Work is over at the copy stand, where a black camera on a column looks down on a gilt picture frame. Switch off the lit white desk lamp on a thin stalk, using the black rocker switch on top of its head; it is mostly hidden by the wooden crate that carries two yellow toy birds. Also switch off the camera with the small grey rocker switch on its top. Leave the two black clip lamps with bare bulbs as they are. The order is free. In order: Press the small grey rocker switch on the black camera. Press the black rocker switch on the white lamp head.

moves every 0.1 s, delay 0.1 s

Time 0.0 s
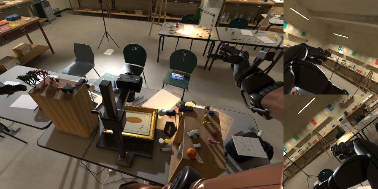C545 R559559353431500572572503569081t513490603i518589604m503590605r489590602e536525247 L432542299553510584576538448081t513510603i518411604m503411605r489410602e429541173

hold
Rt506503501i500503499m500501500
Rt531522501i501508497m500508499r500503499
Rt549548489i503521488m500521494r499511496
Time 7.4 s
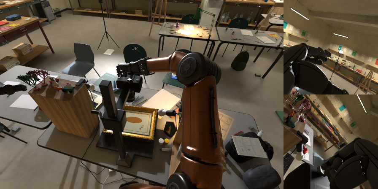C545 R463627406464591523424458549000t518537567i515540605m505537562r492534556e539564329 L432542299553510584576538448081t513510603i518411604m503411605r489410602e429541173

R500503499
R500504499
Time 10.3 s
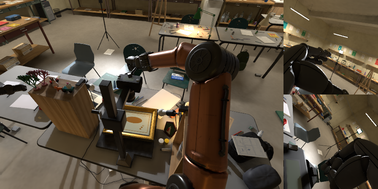C545 R483618411490593536447464577000t518537568i515540605m505537562r492534556e543551319 L432542299553510584576538448081t513510603i518411604m503411605r489410602e429541173

R541512505496519499500e508500498
R543515505496518499500
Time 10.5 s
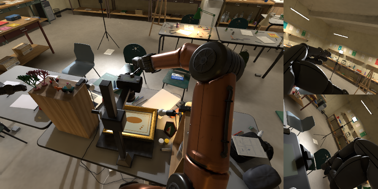C545 R492621412496594535458467585000t518537568i515541605m505537562r492534556e544551318 L432542299553510584576538448081t513510603i518411604m503411605r489410602e429541173

R544518504496518500500
R545519503495518501500
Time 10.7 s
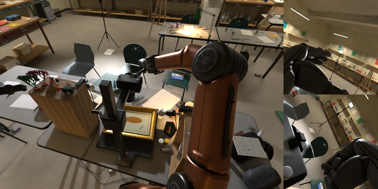C545 R502624413501595532470469590000t518537568i515541605m505537562r492534556e546551319 L432542299553510584576538448081t513510603i518411604m503411605r489410602e429541173

R546520502495518501500
R547520502496518501500
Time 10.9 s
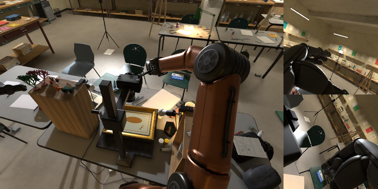C545 R512629414504596528483473595000t518537568i515540605m505537562r492534556e547552319 L432542299553510584576538448081t513510603i518411604m503411605r489410602e429541173

R547520501496518501500
R548519500496518501500
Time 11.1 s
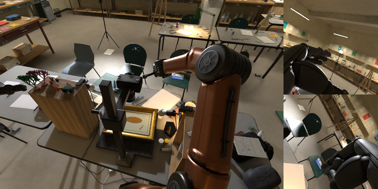C545 R522633414507597524497476597000t518537568i515540605m505537562r492534556e549554320 L432542299553510584576538448081t513510603i518411604m503411605r489410602e429541173

R548518499496518501500
R550518498497519501500e511510504
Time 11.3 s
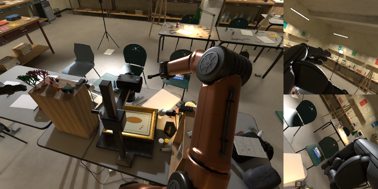C545 R533637414509598520510479597000t518537568i515540605m505537562r492534556e550555320 L432542299553510584576538448081t513510603i518411604m503411605r489410602e429541173

R549518497497518501500
R550519496497518501500
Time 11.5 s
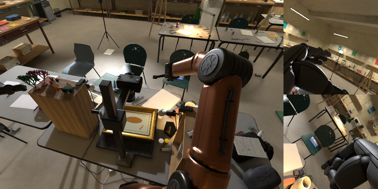C545 R544642414511598516524481595000t518537568i515540605m505537562r492534556e553558321 L432542299553510584576538448081t513510603i518411604m503411605r489410602e429541173

R550517495498518501500
R550518493498518501500
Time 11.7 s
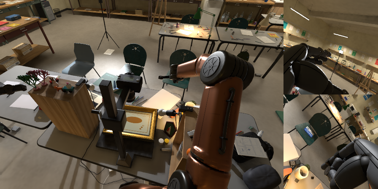C545 R554646413512598513537484592000t518537568i515540605m505537562r492534556e555560322 L432542299553510584576538448081t513510603i518411604m503411605r489410602e429541173

R550517493499518501500
R550517492499518501500
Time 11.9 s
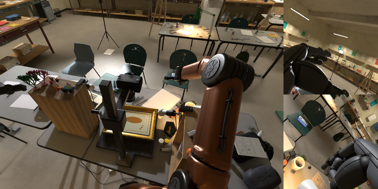C545 R565650412513599510549485586000t518537568i515540605m505537562r492534556e557563323 L432542299553510584576538448081t513510603i518411604m503411605r489410602e429541173

R549517491499518501500
R549519490499518501500
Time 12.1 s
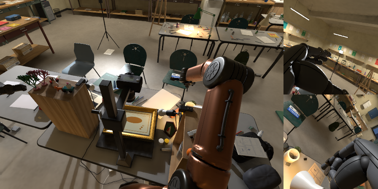C545 R576653410513599507561487578000t518537568i515540605m505537562r492534556e559566324 L432542299553510584576538448081t513510603i518411604m503411605r489410602e429541173

R547520491500518501500
R545521491500518501500
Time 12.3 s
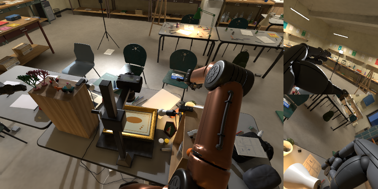C545 R587658408512599505571488570000t518537568i515540605m505537562r492534556e562570326 L432542299553510584576538448081t513510603i518411604m503411605r489410602e429541173

R541523491500518501500
R538525491501519501500
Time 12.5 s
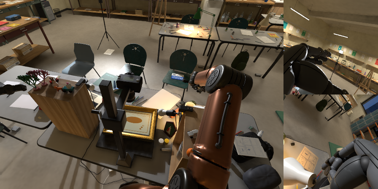C545 R596663406512599503580489559000t518537568i515540605m505537562r492534556e564576327 L432542299553510584576538448081t513510603i518411604m503411605r489410602e429541173

R534527492501519501500
R529529493502518501500
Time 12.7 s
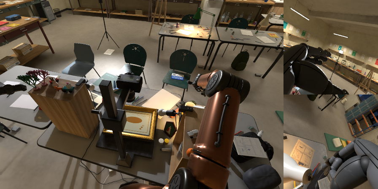C545 R604668404511599502588489547000t518537568i515540605m505537562r492534556e566583329 L432542299553510584576538448081t513510603i518411604m503411605r489410602e429541173

R523530493502517501500
R518528494502515502500
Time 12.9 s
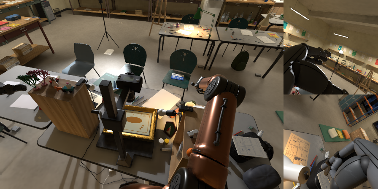C545 R610675403510599501593490534000t518537568i515540605m505537562r492534556e567591330 L432542299553510584576538448081t513510603i518411604m503411605r489410602e429541173

R512523495502512501500
R507516496501508501500
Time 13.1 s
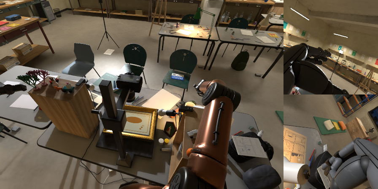C545 R614681402509600501597491524000t518537568i515540605m505537562r492534556e568597331 L432542299553510584576538448081t513510603i518411604m503411605r489410602e429541173

R503508498500504500500
hold
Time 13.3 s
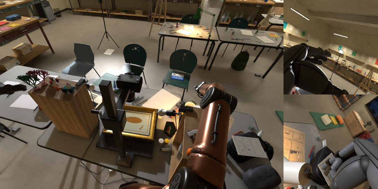C545 R615684401508600501598492519000t518537568i515540605m505537562r492534556e568600331 L432542299553510584576538448081t513510603i518411604m503411605r489410602e429541173

R499500500
hold
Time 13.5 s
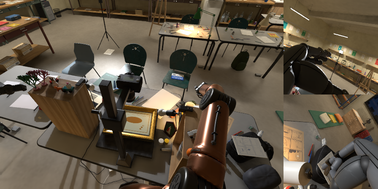C545 R615684401509600501598491518000t518537568i515540605m505537562r492534556e568600331 L432542299553510584576538448081t513510603i518411604m503411605r489410602e429541173

hold
R500501499
R499503499
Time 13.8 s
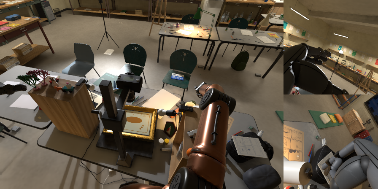C545 R615684401509600501598491518000t518537568i515540605m505537562r492534556e568600331 L432542299553510584576538448081t513510603i518411604m503411605r489410602e429541173

R498505499
R498505499
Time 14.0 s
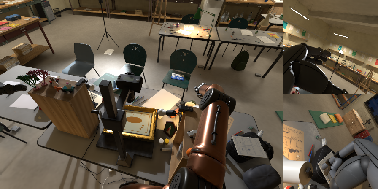C545 R615685401509600501598491518000t518537568i515540605m505537562r492534556e567601331 L432542299553510584576538448081t513510603i518411604m503411605r489410602e429541173

R499505499
R499505499
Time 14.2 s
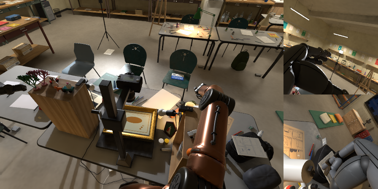C545 R614686400509600501598491518000t518537568i515540605m505537562r492534556e567602332 L432542299553510584576538448081t513510603i518411604m503411605r489410602e429541173

R499505500
R498505500
